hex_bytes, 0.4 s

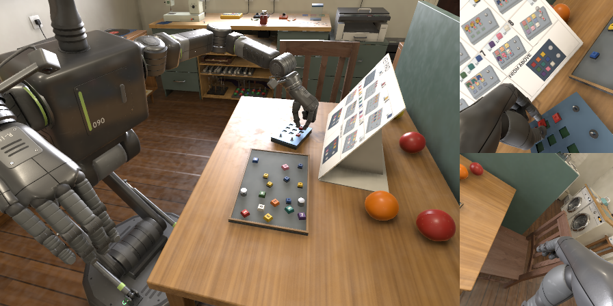R -208 271 228, 0 100 0, 87 0 -50, 96, tips 15 -12 123, 21 106 124, 4 106 125, -13 107 122, -28 104 102. L 243 509 837, 0 100 0, -80 0 60, 3, tips 15 -33 125, 16 -57 126, 6 -44 72, -9 -41 64, -21 -39 57. Camera 560, -2 60 80, 100 4 0

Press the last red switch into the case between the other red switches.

8008008008008008000008008008008008008008008008008008008008008008007F57FA8187FE8037D3FFB800800800800800800800800800800800800800800800
